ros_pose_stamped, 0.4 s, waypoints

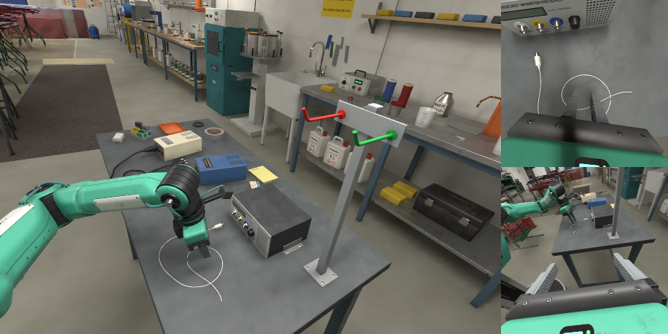R 607 -84 212, -12 90 -42, 99 14 1, 110. L 470 418 54, 26 0 -97, -18 -98 -5, 23. Camera 327 -26 574, 42 75 -51, 89 -45 8
right_pose: {position: {x: 0.6066, y: -0.0840, z: 0.2121}, orientation: {x: -0.550, y: -0.638, z: -0.356, w: 0.404}}
right_gripper: {position: 0.1100}
left_pose: {position: {x: 0.4702, y: 0.4176, z: 0.0545}, orientation: {x: -0.987, y: 0.093, z: -0.129, w: 0.012}}
left_gripper: {position: 0.0229}

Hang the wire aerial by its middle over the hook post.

right_pose: {position: {x: 0.6064, y: -0.0848, z: 0.2123}, orientation: {x: -0.549, y: -0.638, z: -0.357, w: 0.404}}
left_pose: {position: {x: 0.4329, y: 0.3587, z: 0.0339}, orientation: {x: -0.986, y: 0.165, z: -0.004, w: 0.004}}
left_gripper: {position: 0.0189}
